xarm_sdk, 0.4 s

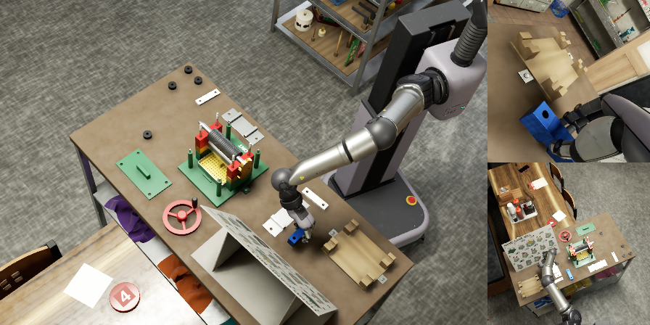R 263 -620 65, 2 -6 -100, 92 39 0, 19, tips 12 27 106, 19 58 108, 3 58 109, -11 69 102. Base. Camera 876 -1190 1646, -48 27 -84, 41 91 6
arm.set_servo_cartesian([263.0, -620.1, 64.9, -179.8, 3.4, 112.9])
arm.set_gripper_position(197)
arm.move_thumb(11.9, 27.1, 105.7)
arm.move_index(19.1, 58.4, 108.2)
arm.move_middle(3.2, 58.3, 109.0)
arm.move_ring(-10.6, 69.4, 102.1)
base.move(0.0, 0.0, 0.0)

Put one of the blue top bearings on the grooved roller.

arm.set_servo_cartesian([270.5, -607.8, 173.3, -179.9, 3.4, 121.8])
arm.set_gripper_position(42)
arm.move_thumb(12.5, 46.6, 98.8)
arm.move_index(18.4, 48.7, 106.5)
arm.move_middle(3.7, 45.7, 105.0)
arm.move_ring(-10.6, 69.2, 102.0)
base.move(0.0, 0.1, 0.0)
